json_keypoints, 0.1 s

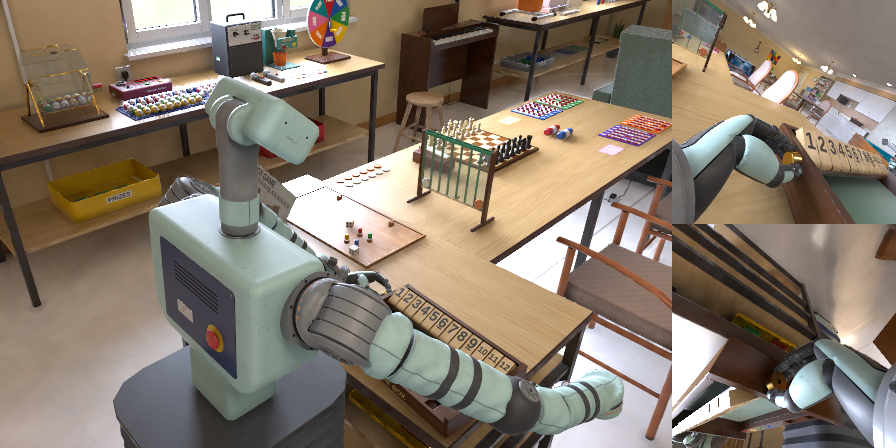R 477 -312 46, 8 99 -8, -36 -5 -93, 17, tips 12 24 104, 20 55 105, 5 54 104. L 521 108 45, -10 -97 -21, -99 10 -1, 15, tips 14 -24 104, 20 -52 105, 5 -52 106. Base. Camera -421 -702 973, 59 63 -50, 73 -68 1
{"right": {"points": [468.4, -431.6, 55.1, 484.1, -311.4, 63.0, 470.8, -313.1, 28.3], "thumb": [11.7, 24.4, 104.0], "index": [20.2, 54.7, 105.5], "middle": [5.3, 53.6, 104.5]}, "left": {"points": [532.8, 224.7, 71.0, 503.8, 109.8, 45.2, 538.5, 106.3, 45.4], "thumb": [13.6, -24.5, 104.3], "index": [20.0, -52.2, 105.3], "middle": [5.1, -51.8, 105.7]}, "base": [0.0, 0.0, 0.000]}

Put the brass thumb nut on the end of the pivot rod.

{"right": {"points": [469.7, -433.6, 55.1, 481.8, -313.7, 56.2, 473.7, -314.7, 35.6], "thumb": [16.1, 39.9, 99.5], "index": [18.6, 45.3, 102.7], "middle": [5.2, 49.6, 103.2]}, "left": {"points": [533.1, 224.8, 71.1, 511.3, 109.2, 45.2, 531.4, 107.1, 45.4], "thumb": [12.6, -40.5, 98.7], "index": [19.0, -43.8, 102.3], "middle": [5.1, -44.8, 102.7]}}
